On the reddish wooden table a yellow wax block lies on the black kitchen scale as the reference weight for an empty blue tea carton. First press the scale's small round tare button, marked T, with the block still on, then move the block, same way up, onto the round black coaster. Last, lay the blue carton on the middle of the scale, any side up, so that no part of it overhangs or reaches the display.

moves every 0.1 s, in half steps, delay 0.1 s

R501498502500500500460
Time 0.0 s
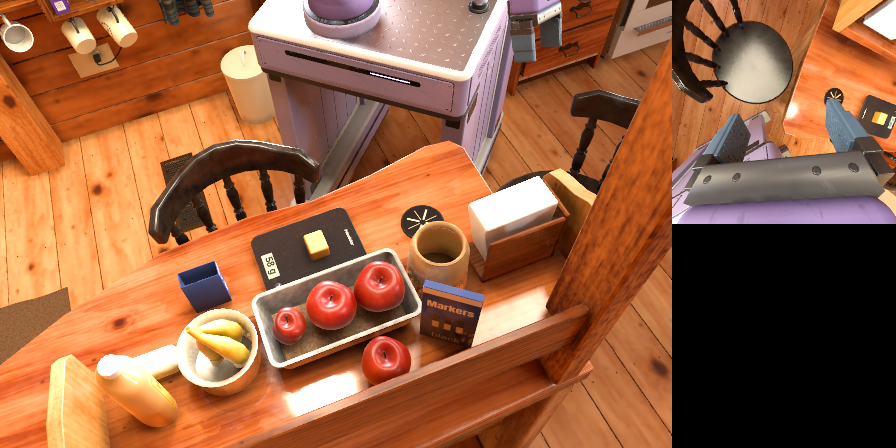C555 R573690469514586451435471430094e511568532

R491500499500500500460
R478504494499502498460
R456510483498504496460
R435516475498506496460
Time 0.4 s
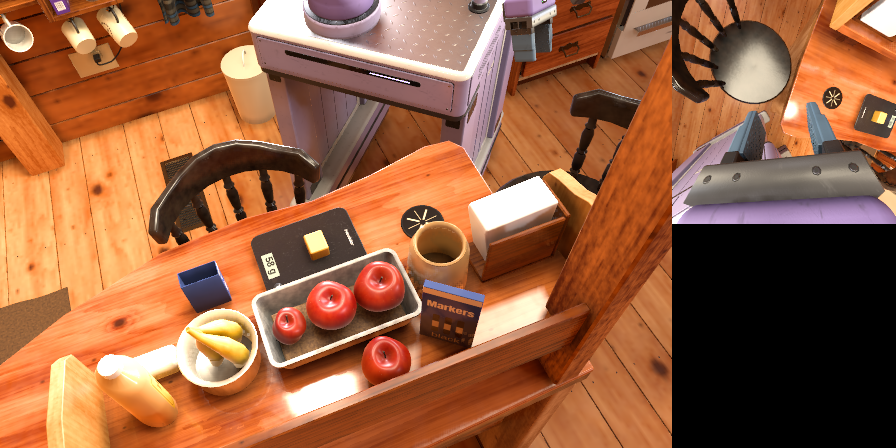C555 R570691468514586451434471430042e510568532

R422518467500508494468
R419518466500508494500
R418520469500508494500e481500480
R422520469498508494500e470502469
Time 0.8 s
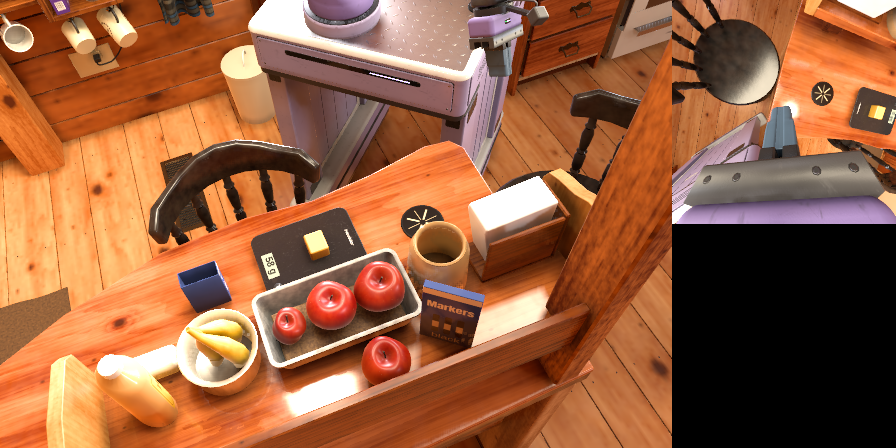C555 R553696460515585450429474435000e508567531

R428518471498506494500e463502463
R430516473500506496500e457504459
R430516473500508496500e452506457
R427518470498508494500e449508454
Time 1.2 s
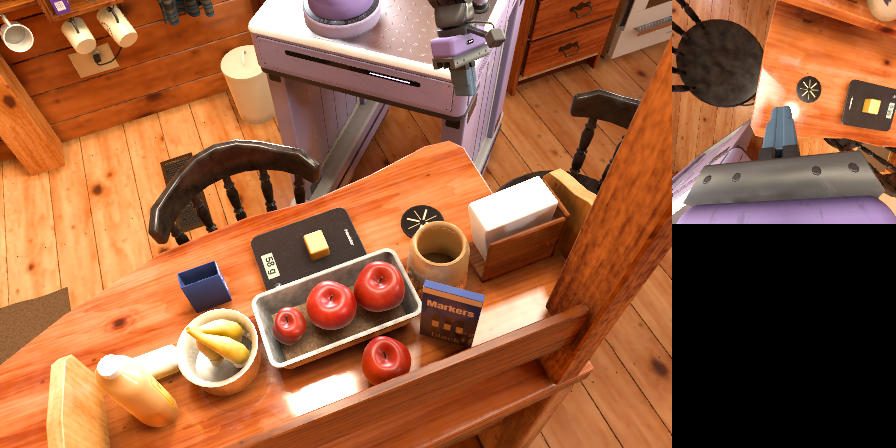C555 R537700454516584449425477439000e500568524

R427518470498506494500e445508456
R425518470498506494500e439510456
R422518469498508494500
R416520465500508494500
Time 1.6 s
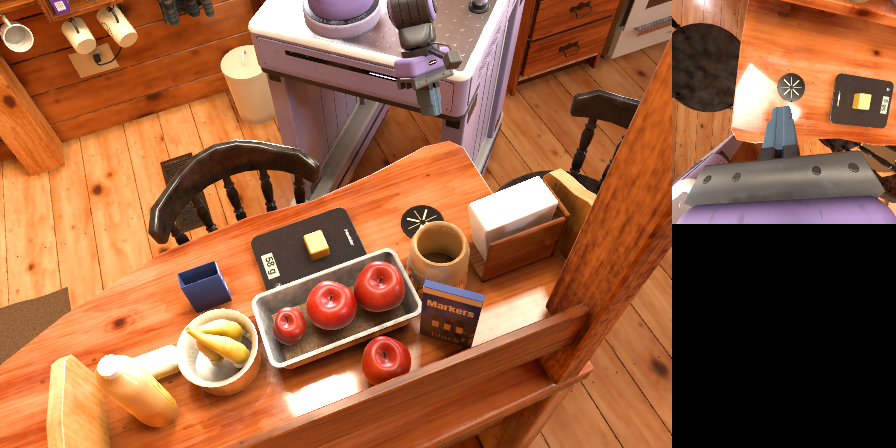C555 R522704447517583447421479442000e487570514

R414520464500508494500
R420518468498508494500
R427518470498506494500
R424518469500508494500
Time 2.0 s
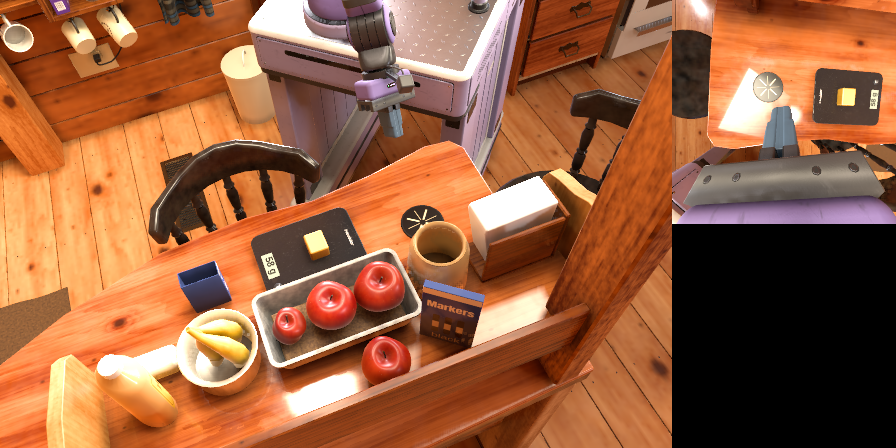C555 R502709438517582445416483448000e471574505

R417518467500508494500
R414520464498508494500
R409524464498508494500
R406526461500508494500e378554494
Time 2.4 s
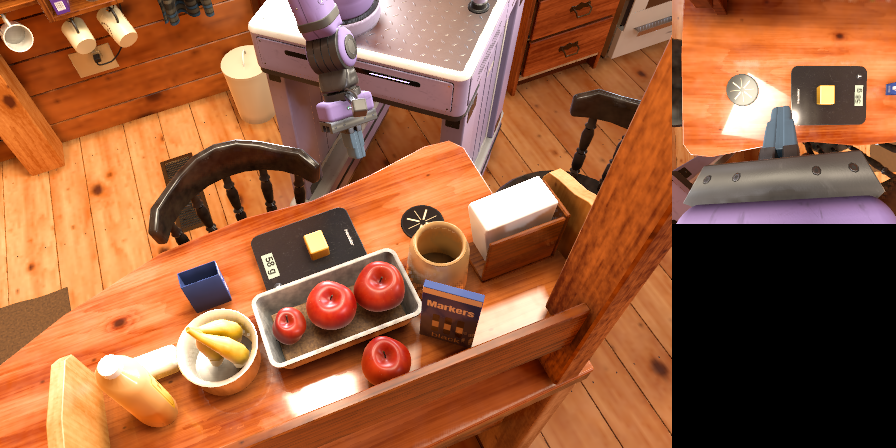C555 R483714430518580443413486453000e448581500

R407526458500508494500e379560500
R411528457497508493500e386566502
R413532456497508493500e395572502
R416538453500510494500e401578502
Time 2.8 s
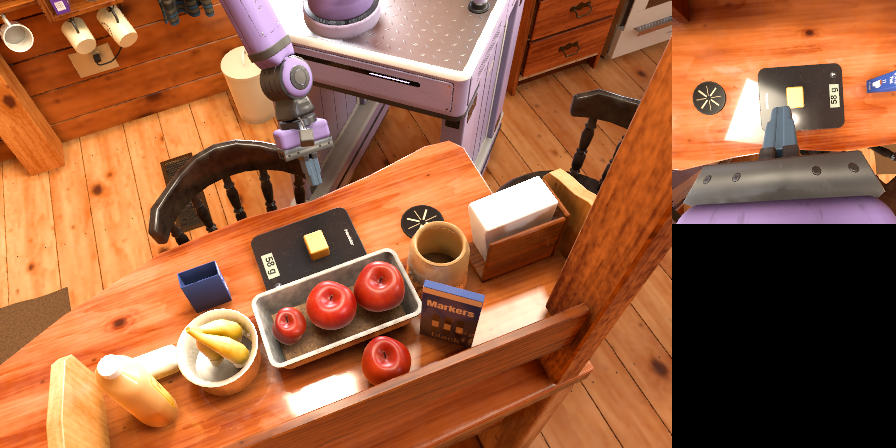C555 R463720420518579442409491459000e422594500

R420544449499510492500e410584498
R428550445497510493500e417592493
R438554445497510493500e426598489
R453552450497510493500e443590487
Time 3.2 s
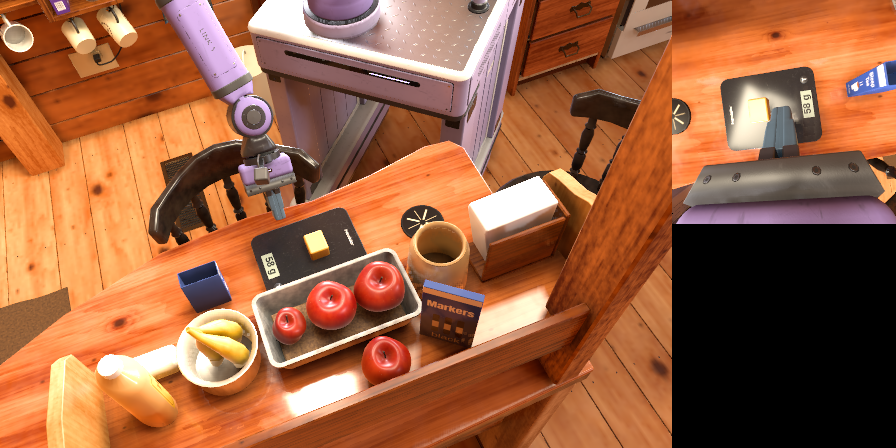C555 R445731408518578440406496466000e402612499

R468546459498508494500e463572485
R484532472498506496500e481548484
R495518483499504498500e491528489
R499508492
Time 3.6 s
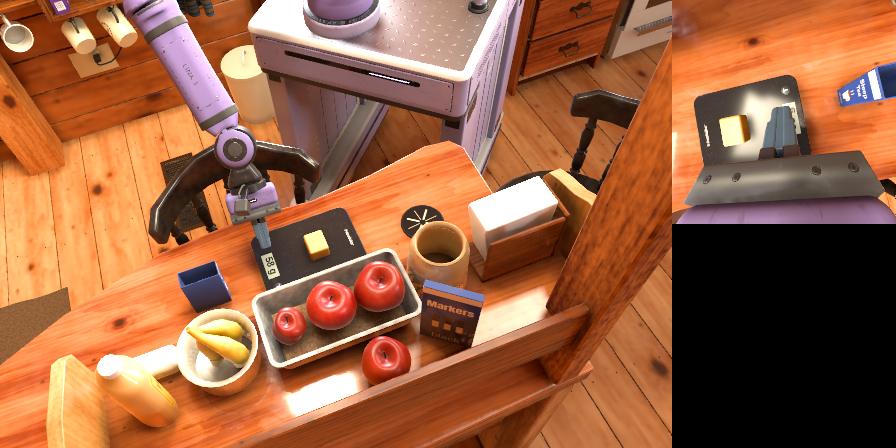C555 R439740400518576438404500471000e393628496

R501502497
R500500500
hold
hold
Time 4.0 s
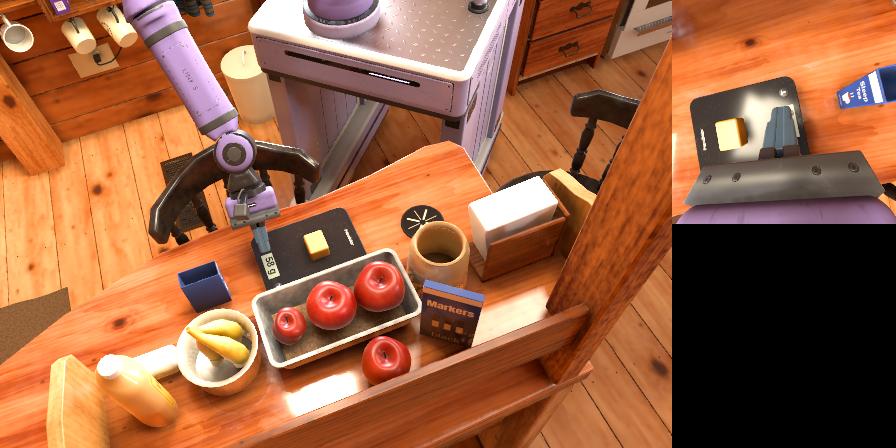C555 R438741399518576438404500472000e393630495

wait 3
R503496501
R503496503
R503496503
hold
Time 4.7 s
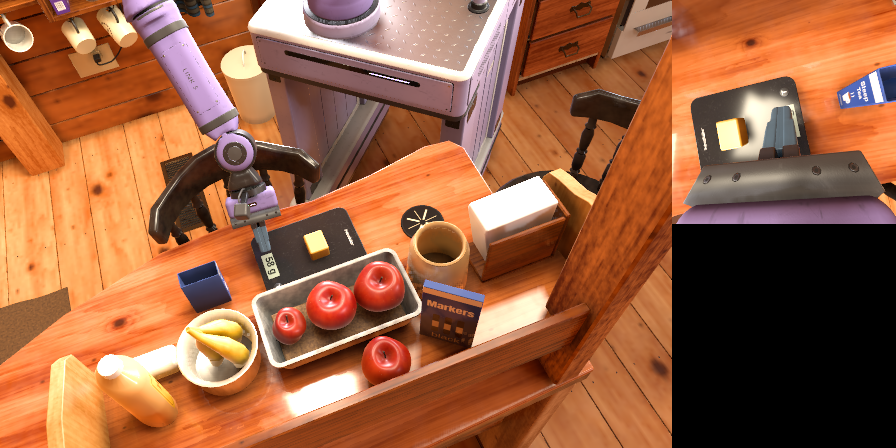C555 R439741400518576438404500472000e393629495

hold
R504504490
R510514476
R516526461
R518534449
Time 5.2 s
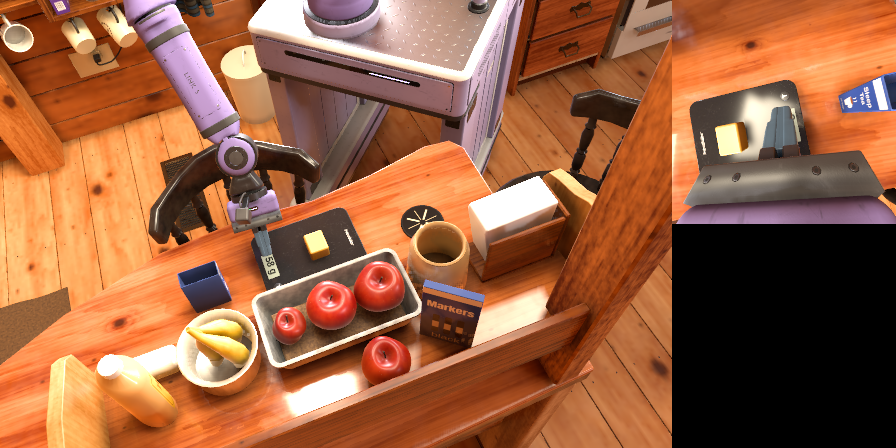C555 R440743397518576438404500472000e394631493

R517542452
R516542459
R510536476
R506530489
